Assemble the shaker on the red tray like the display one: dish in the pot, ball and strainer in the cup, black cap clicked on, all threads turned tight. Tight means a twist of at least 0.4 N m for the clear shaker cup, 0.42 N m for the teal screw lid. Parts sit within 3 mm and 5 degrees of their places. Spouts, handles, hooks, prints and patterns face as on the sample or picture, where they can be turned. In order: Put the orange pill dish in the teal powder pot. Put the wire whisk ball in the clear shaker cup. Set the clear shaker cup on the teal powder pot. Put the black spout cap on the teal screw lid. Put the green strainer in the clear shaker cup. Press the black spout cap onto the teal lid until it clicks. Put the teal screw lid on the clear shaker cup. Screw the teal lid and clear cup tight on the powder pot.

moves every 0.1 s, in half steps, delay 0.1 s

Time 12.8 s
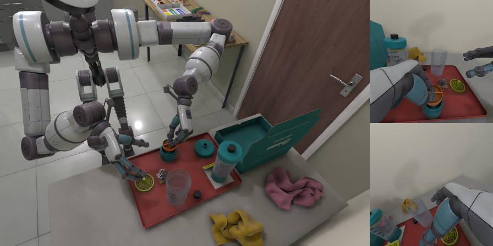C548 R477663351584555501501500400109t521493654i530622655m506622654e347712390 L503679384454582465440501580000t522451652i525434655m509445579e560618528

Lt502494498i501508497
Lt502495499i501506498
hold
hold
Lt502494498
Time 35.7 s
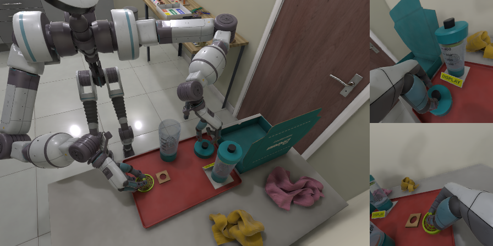C548 R475695345573564523531500405000t521546653i524573655m509554586e323705384 L545684394496598482401499515021t521471653i522413655m509446592e561605512

R500476500m500500496 L498480500494500501500
R500452502 L495478505483504505500
R503430505t503516494m500500496 L492486510471508508500
R506406509500498500500e523464461 L493492514465510509500
R509394513m500501498e528454454 L491498514461510508500
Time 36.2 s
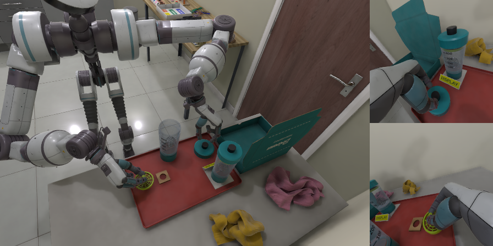C548 R475686345573564523531500405000t520546653i524573655m509554581e325702381 L543681394493596472402498518021t521471653i522413655m509445593e561611521

R509388513500496500500 L490500512461510508500
R509390516 L490502512461510510500
R512390520500496500500 L490500510461510510500
R518392527500496500500e548444456 L490502512459508510500
R523396536500496500500 L490504512459510510500e453572583
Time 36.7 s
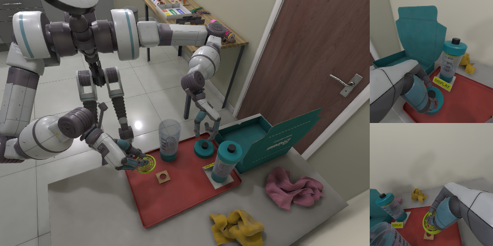C548 R478658349573564525533500406000t521546653i524573655m509555579e334691370 L540680396483581444404498527021t521471653i522413655m509445593e555631544

R529406545500496502500 L492506512461510510500e453562572
R539426564500496500500 L495512507471506508500e465546552
R550452578500496500500 L497520505483504505500
R556478587500496500500 L498514500
R558494588e572494504 L500508500
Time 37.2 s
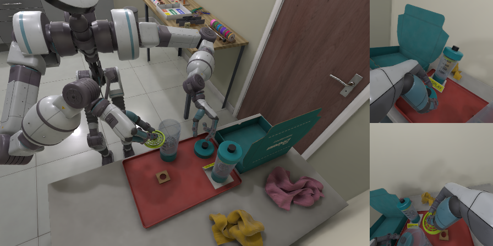C548 R486637363572564527536500407000t521546653i524573655m509555579e350679363 L538681397474562426406500533021t521471653i522413655m509445593e546644559

R551506582500496500500e546478493 L500502500498500500500
R539514566e527474491
R522520538e509490496
R509524515
R500518500
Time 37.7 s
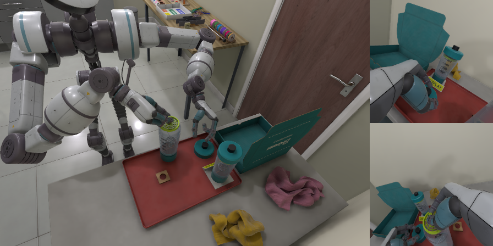C548 R498638381571564529538500407000t521546653i524573655m509555579e362675362 L538682397473561425406500534021t521471653i522413655m509445593e545645560

Rt504515495i503484494m500501500
hold
hold
hold
hold
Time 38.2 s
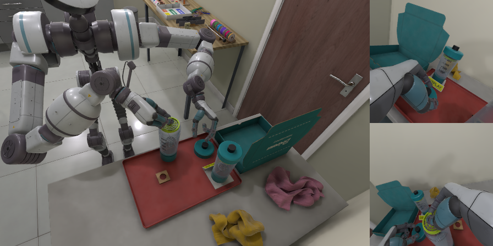C548 R498641381571564529538500407000t522546653i525572655m509556579e361677363 L538682397473561425406500534021t521471653i522413655m509445593e545645560

R504502499503500504500
R508506498507500505500
R506510499
R502516500
R500520500
R500524500
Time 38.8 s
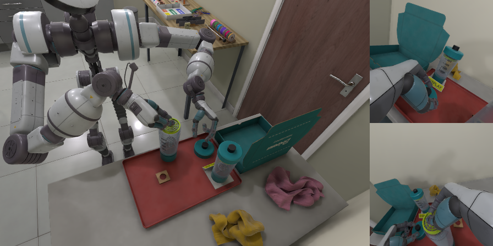C548 R499643381570565531538503408000t522546653i525572655m509556579e362677363 L538682397473561425406500534021t521471653i522413655m509445593e545645560

R500526500
R500526500
R500524500
R500520500
R500512500
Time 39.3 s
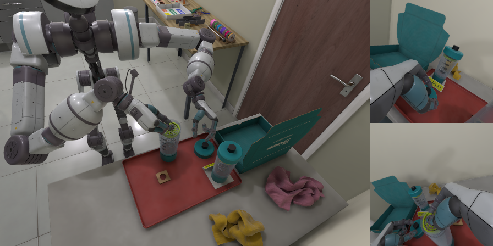C548 R499649381570565531538503408000t522546653i525572655m509556579e360682365 L538682397473561425406500534021t521471653i522413655m509445593e545645560

hold
hold
hold
R500502500t502508498i501492498 L502508500
R498504500500502500500t500501500i500499500e496496499 L502518500
Rt500499500i500501500 L502524500
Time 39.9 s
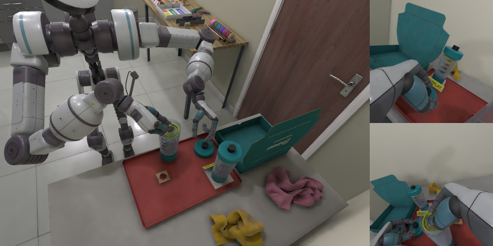C548 R499651381570565531538503408000t522546653i525573655m509556579e359683366 L538683397473561425406500534021t521471653i522413655m509445593e545645560

L500522500
Rt500499499i500501499 L500520500
R500500500500502500500 L500520500
Rt500495500i499505500m500500501 L500522500
R502500500500502500500t500491500i498508500m500499506 L500528500
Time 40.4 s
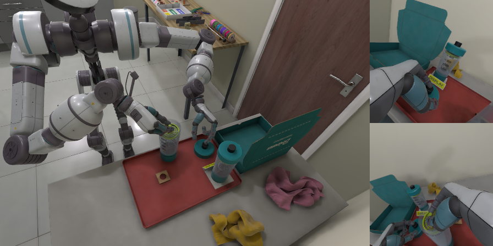C548 R498651381570565530537503407002t521543653i524575654m509556579e359682366 L538687397474561425406501534021t521471653i523414655m509445593e545646559

Rt500493500i499506500m500498509 L500532498
Rt500496500i499502500m500499508 L500536498i497499500e506492491
Ri500499500m499501505 L499536496i497498500e508490490
Rm499500503
Rm500500503
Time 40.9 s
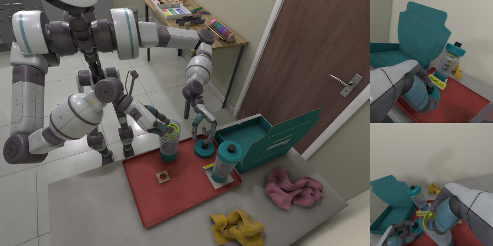C548 R498651382571565529536503407012t521536653i523581655m509555588e359682366 L538688397475560424406504533021t521471653i525414654m509445593e544647560

Rm500500503 Li496498501
Rm500500503 Li495498501
hold
R505504495 Li494497501
R509506492
Li493497500
R507506493 Li493497500
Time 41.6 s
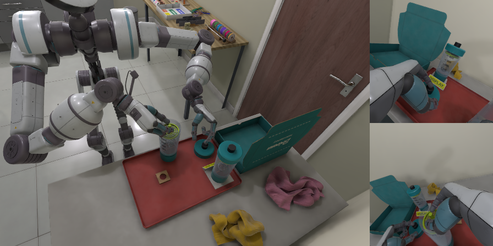C548 R498651382571565529536503407012t521535653i523581655m508554593e359682366 L538688397476559423406505533021t521471653i525414655m509445593e544648560

Li493497500
Li493497500
Li493497500
R505494495 L501528496i493497500
R505484495 L502518498i493497500
R505470497 L502502498i493497500
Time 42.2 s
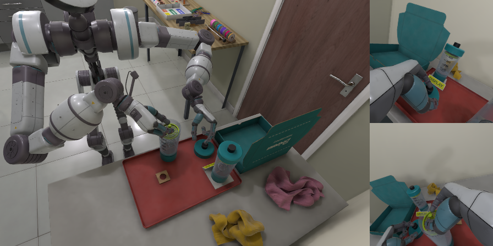C548 R498651381571565529536503407012t521535653i523581655m508554593e359682366 L538688397475559423406505534021t521471653i522414655m509445593e544648560

R504460499t500498500i499502500 L502484498
R502458500t500495500i499505500 L502470500507500505500t500504500i492493499
R498464500t500491500i499508500 L503466504506502501500t500507500i496493499e506476499
R485458495502500498500t501490500i499510500e497476486 L507476513513504493500t500510500i499493499
R469448488501500496500t500489500i499511500 L515486524524508487500t500511500i500493499
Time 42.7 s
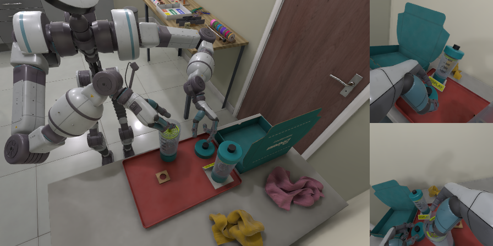C548 R499641381570565529536503407021t521529653i522587655m508554593e363677363 L539682398474563427406501534030t521476653i521405655m509445593e545645560

R451472477501500494500t500489500i499511500 L520490529531512484500t500512500i500491499
R437516470500498492500t500488500i500511500 L522494528535512483500t500512500i500490500
R442564473502498489500t500488500i500511500e403564527 L524496520535512481500t500511500i500489500
R459596479502498489500t500488500i500511500e409578543 L525496511535512481500t500511500i500489500
R477614488502500491500t500489500i500511500e421584554 L524498497535512481500t500511500i500489500
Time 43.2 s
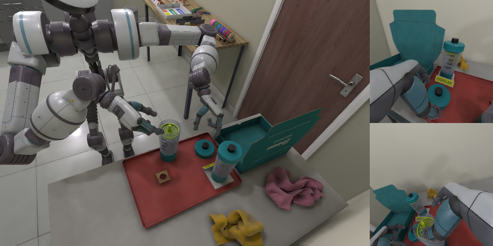C548 R486642375575559530537502407048t521511653i522605655m508554593e349681364 L544681405479584449410504544055t521493653i521390655m509445593e547638560

R486620493502500491500t500489500i500511500e428582561 L522500479535512481500t500511500i500490500
R491618496502500491500t500489500i500511500e433574562 L511500465535512481500t500509500i500492500
R491620494502500491500t500490500i500509500e437570563 L498502458535512481500
R491610496502500491500e447560559 L485502454535512481500
R493598495500500492500i500502500e454548554 L479504455535512481500i501501500
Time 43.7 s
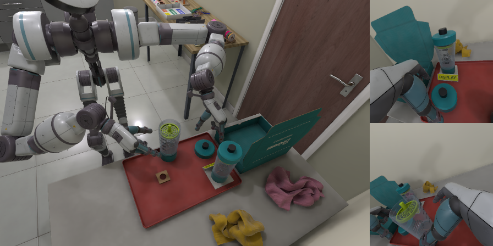C548 R483672373578553532537501407074t521494653i521622655m508554593e331700378 L548682400489597479416503554076t521507653i521376654m509445593e556626542

R498572498501500494500e467532541 L480504459529510484500
R498548500e481520528 L483504467524508487500
R498524500e491512514 L490502480515520491500
L496500491507540495500
L500500500502560498500
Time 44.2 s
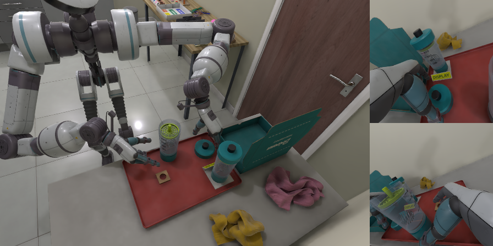C548 R482686373580550532537500407076t521493653i521623655m508554593e324708387 L544683392500600500425500566076t521508653i522377654m509445593e561613519

L501498504498576500500
L500500502498582502500
L502500500496580503500
L502500498496574503500
L500498500496566503500
